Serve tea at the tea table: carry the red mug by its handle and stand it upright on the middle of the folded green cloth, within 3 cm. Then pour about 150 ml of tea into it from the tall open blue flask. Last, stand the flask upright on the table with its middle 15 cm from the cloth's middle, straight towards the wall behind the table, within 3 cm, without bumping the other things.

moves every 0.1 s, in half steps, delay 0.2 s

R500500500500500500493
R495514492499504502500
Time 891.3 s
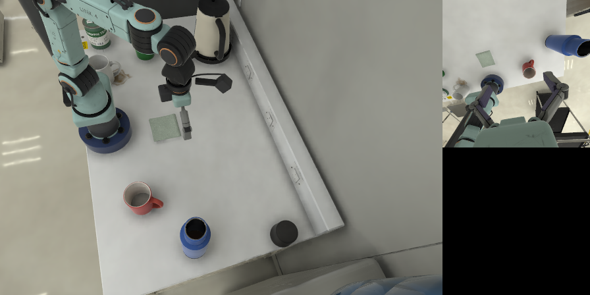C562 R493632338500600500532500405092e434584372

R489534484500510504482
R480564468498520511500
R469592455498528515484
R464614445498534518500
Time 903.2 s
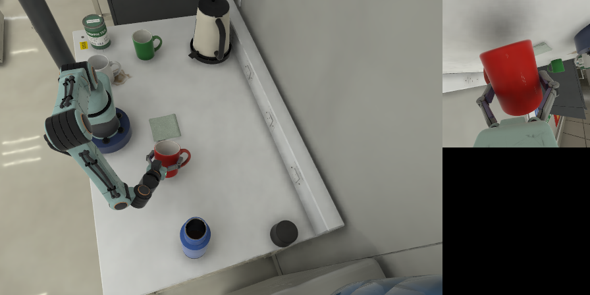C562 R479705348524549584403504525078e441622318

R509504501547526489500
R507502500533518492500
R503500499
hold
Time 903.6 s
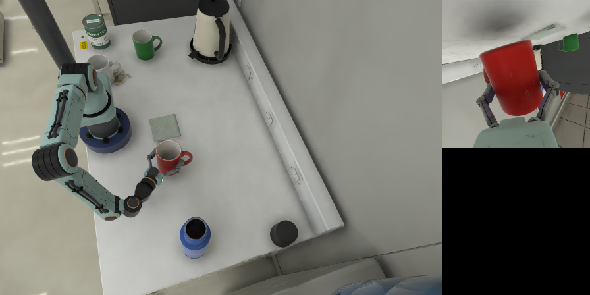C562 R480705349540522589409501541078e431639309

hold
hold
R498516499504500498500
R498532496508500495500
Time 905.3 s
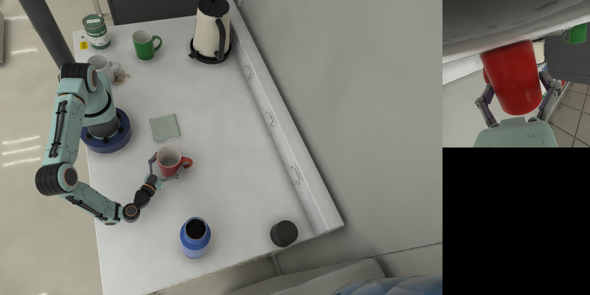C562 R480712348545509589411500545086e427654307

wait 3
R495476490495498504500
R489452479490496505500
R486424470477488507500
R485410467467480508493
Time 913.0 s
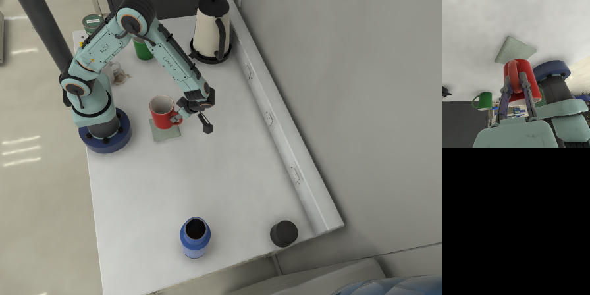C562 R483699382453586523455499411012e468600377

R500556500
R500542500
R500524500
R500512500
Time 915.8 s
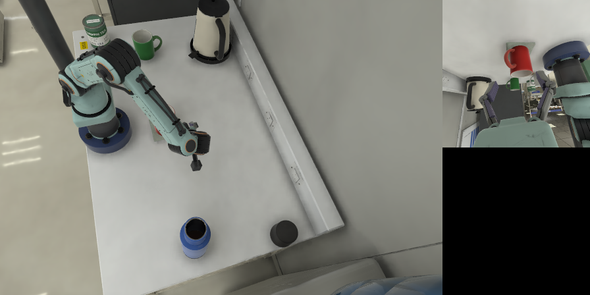C562 R488689362471573562415510448075e462605347

R491472417530574505504
R491478417529574502500
R491482417529574499503
R491488417528574496500
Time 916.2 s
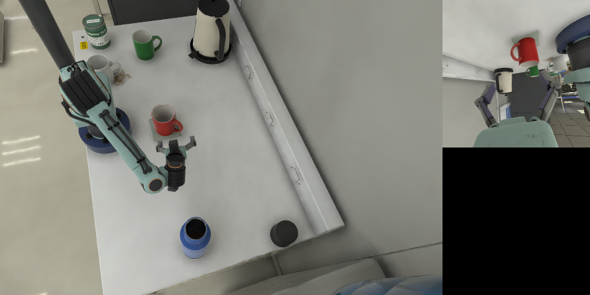C562 R486684350496562579402511486084e449609331

R490492414528574494500
R491498412527574491500
R491502412525574490504
R491508412525574487500
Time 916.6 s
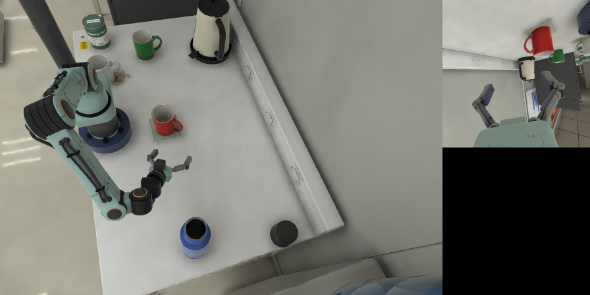C562 R485682337528549582404511526087e435614321

R491512412521574485500
R489516411520574482500
R489518411519574481500
R489522411520574479500
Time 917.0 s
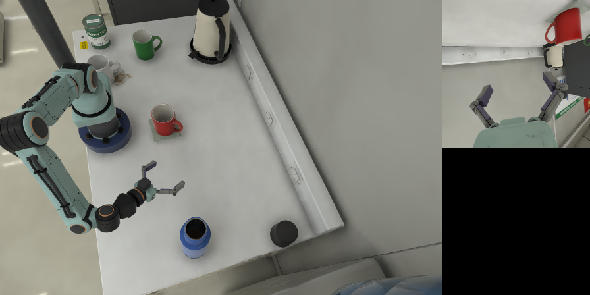C562 R484682324561536570422510562091e422620316

R489526411518574478500
R489530411517574476500
R488532410515574476500
R486532412515574476500
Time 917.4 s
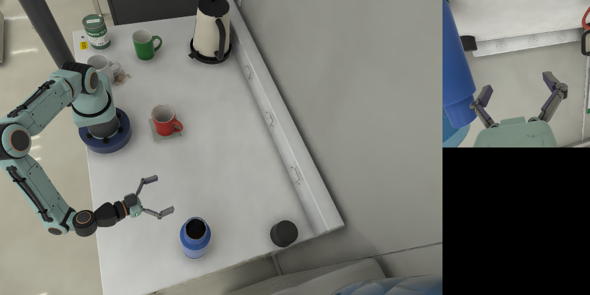C562 R482685310587522545453509588091e412626313

R488532413515572476500e443570493
R489530423514564478500e447568495
R491526435512554481500
R491516457507538488500
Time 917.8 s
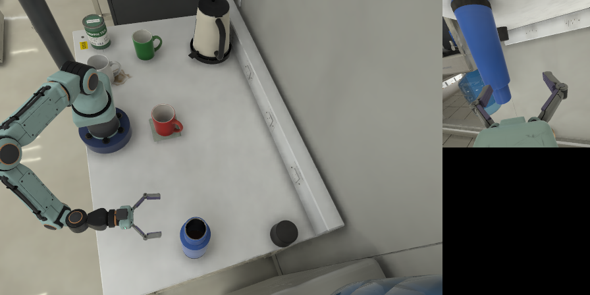C562 R481690297599508510490505599091e404635311

R496510476
hold
hold
hold
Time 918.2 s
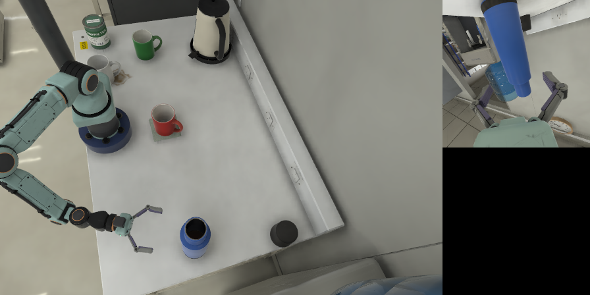C562 R479693289599500486514500599091e399643311

R500500500
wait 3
R524502496
R551504494
R582506489
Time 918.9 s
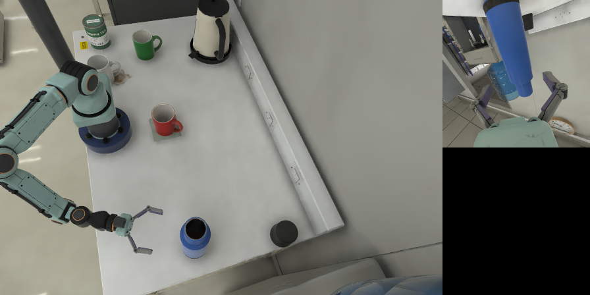C562 R479693288599500485515500599091e399643311

R602508488
R609508487
R607508486
R592506489
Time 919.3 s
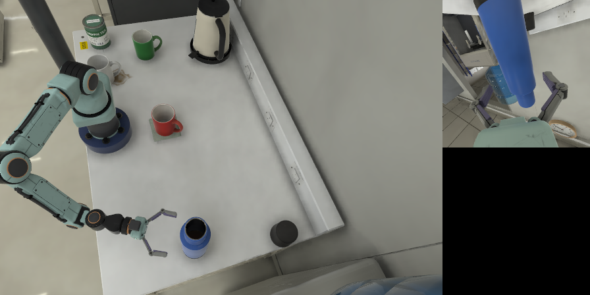C562 R491694287599500485515500599091e405646309

R574504491
R546502493
R525500497
hold
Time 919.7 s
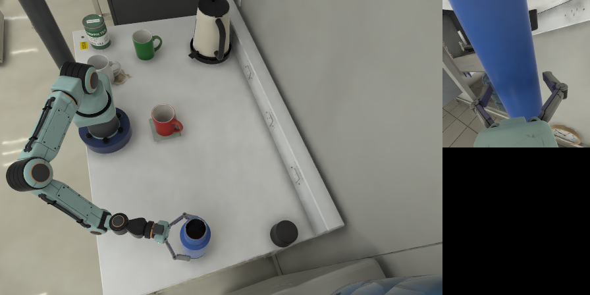C562 R505695285599500485515500599091e415649307

R503500499500500500460
R500500500500500500460
R500500500500500500460
R500500500500500500460
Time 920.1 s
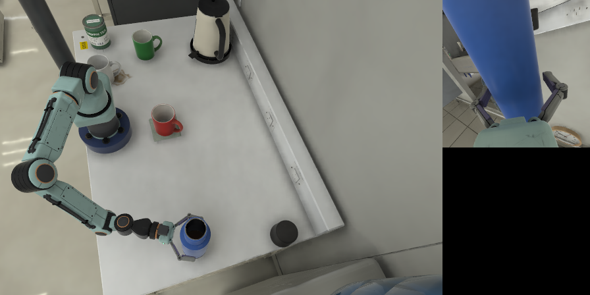C562 R507695285599500485515500599089e417650307

R500500500500500500460
R500500500500500500490
R500500500500500500490
R500500500500500500490
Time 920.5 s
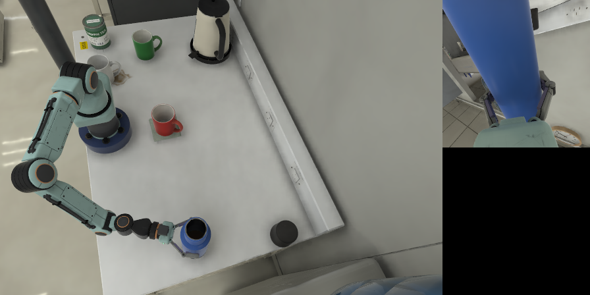C562 R507695285599500485515500599071e417650307

hold
hold
hold
hold
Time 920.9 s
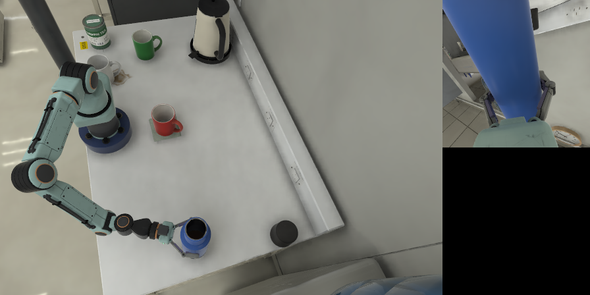C562 R507695285599500485515500599071e417650307

R500482500
R500466500
R500448500
R500444500
R500454500
hold
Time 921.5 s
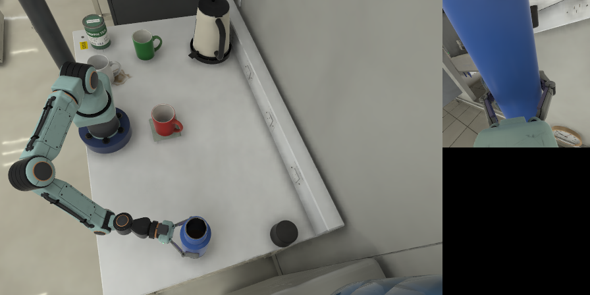C562 R507692285599500485515500599071e417647307

hold
hold
hold
hold
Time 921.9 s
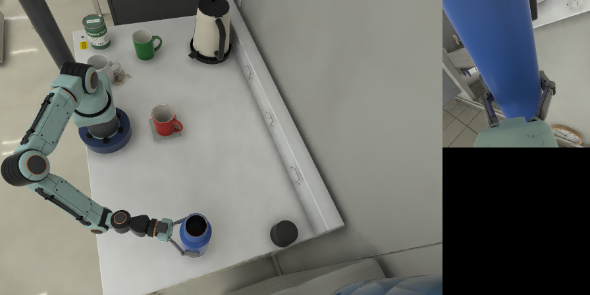C562 R507687285599500485515500599071e416642308

R497498520500488500500
R495498539500474500500
R491498560500460500500
R491496572500454500500
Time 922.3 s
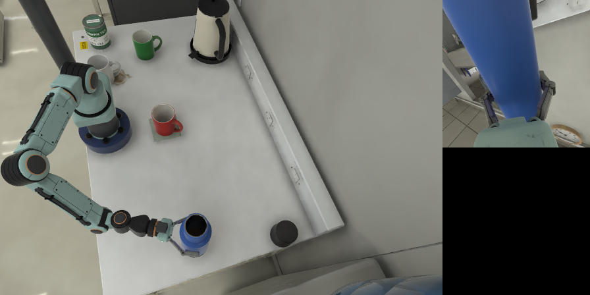C562 R507687285599500485515500599071e416642308

R489496578500450500500
R490496581498448499500
R489498583498448499500
R489498583497448498500
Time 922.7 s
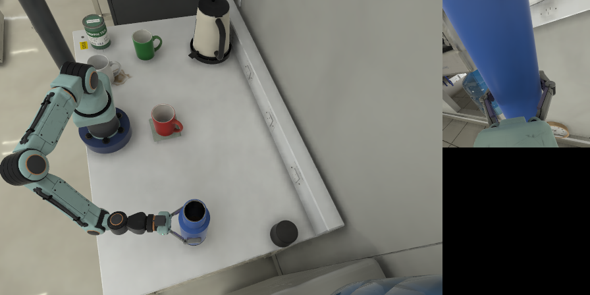C562 R505686295600500507493499600071e416642308

R488498584497448498500
R488498584495448497500
R488498587496448495500
R488498587496448495500
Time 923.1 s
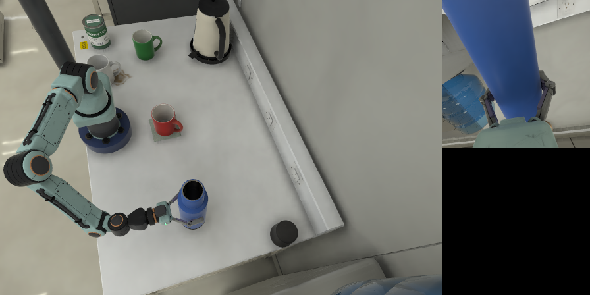C562 R504686307594499533467501594071e418642308

R488498587494448494500e518518497
R490496588493448493500e518518497
R489496590492450490500
R491498591492450490500
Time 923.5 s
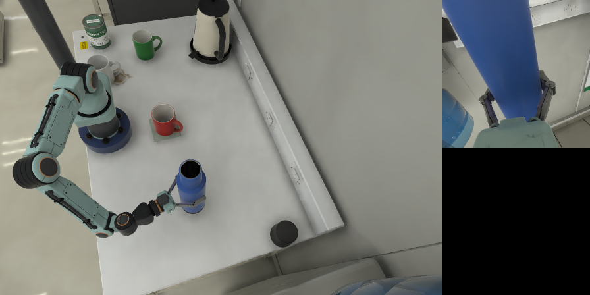C562 R502686320582498557443504582071e421644307

R491498591490450489500
R493498592490452486500e541508502
R494498593489454484500e540508504
R495498596488456481500
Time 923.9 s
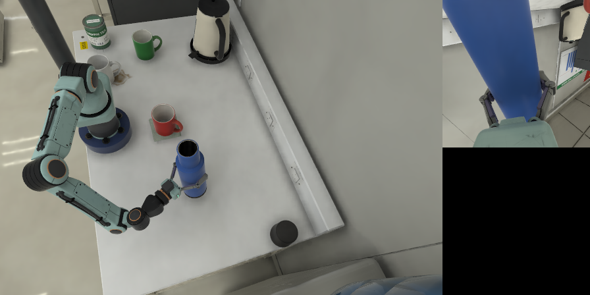C562 R501686333565498576424510565071e425646307

R497500597486458477500
R500500599485460472500
R503504598483466466500
R508506597484472462500
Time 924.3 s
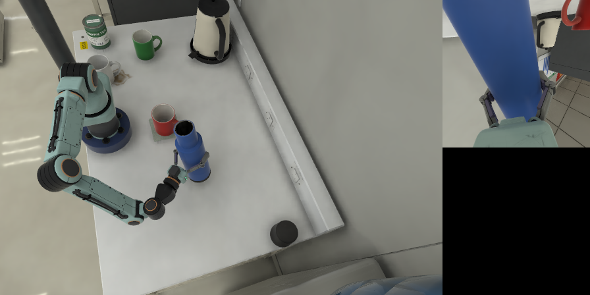C562 R500686348545498589413521544071e432647308

R511506592483482459500
R514508584483488454500
R516508576485494453500
R516508569485498453500
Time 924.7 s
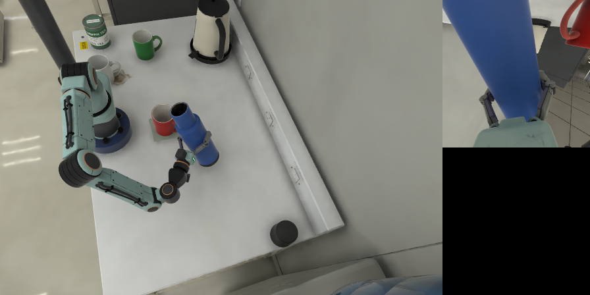C562 R501687362529499596413541527071e443645311

R517508560486500451500
R512508552486500451500
R511508542486500451500
R508508533486500451500
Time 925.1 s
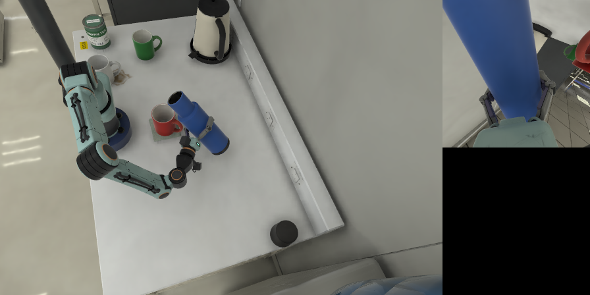C562 R503689374527499596425563521071e451642315

R507508523486500451500
R505508515486500451500
R502508508486500451500
R501506503488500455500
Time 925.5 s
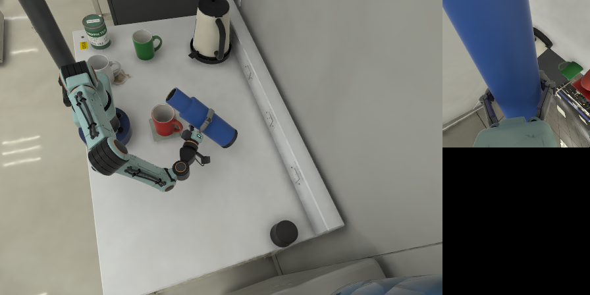C562 R505690379527499596444581516071e456642317

R500504500489500468500
hold
hold
hold
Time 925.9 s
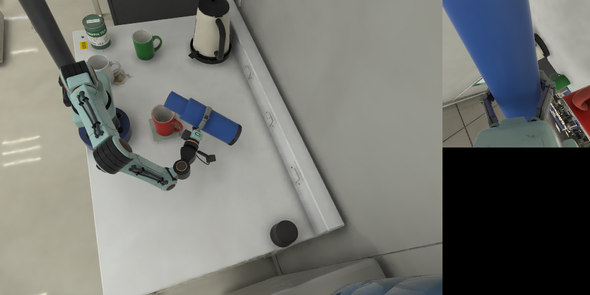C562 R505691380527499596465593510071e458643318

R500498500499500497500
hold
hold
R500498500497500489500
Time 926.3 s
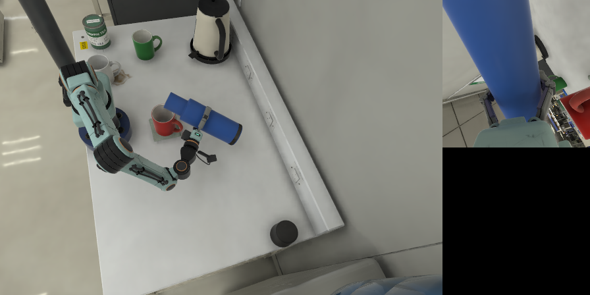C562 R505692380527500596467594509071e458642318

R500498500495500481500
R500498500494500472500
R500498500491500469500
R500498500491500469500
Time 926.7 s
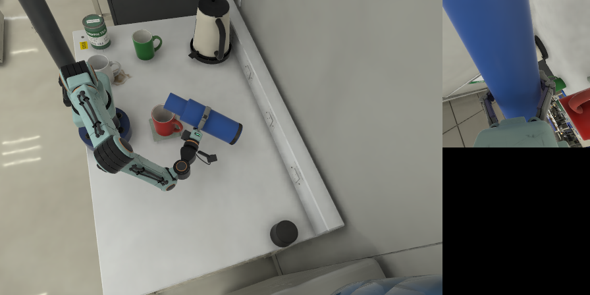C562 R505691380527500596471595508071e458642318

R500498500492500471500
R500498500493500477500
R500498500494500480500
R500498500495500485500
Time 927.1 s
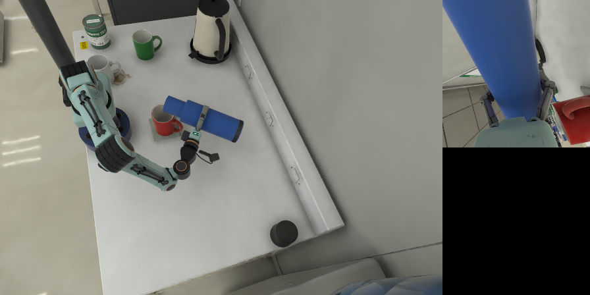C562 R505691380527500596486599504071e459642319

R500498500496500488500
hold
R500498500497500493500
hold
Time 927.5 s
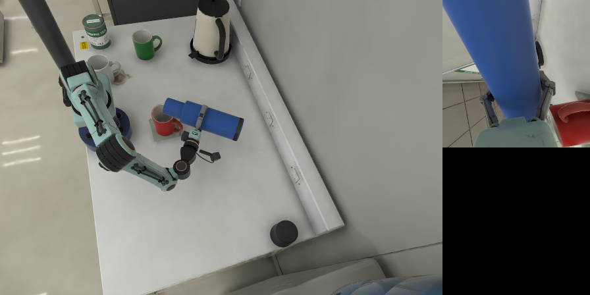C562 R505691380527500596495600501071e459642319

hold
R500498500499500497500
hold
hold
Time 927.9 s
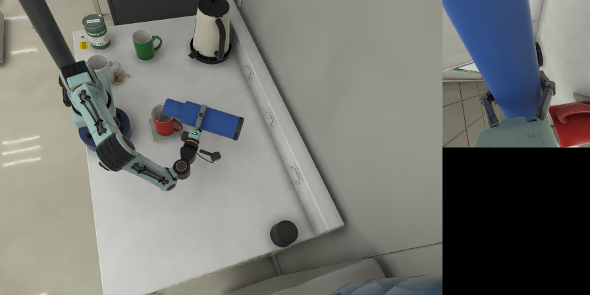C562 R505691380527500596498600500071e459642319

hold
R500498500499500497500
hold
hold
